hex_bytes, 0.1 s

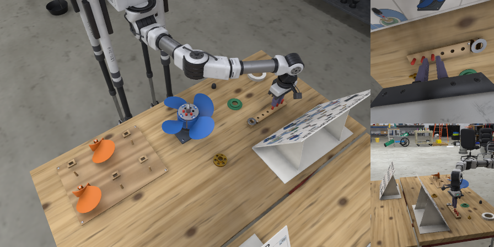R 397 883 728, 1 100 0, -83 1 -56, 19. Base. Camera 952, -1 82 57, 100 1 0

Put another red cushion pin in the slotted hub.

80180384C800800800D42800800800
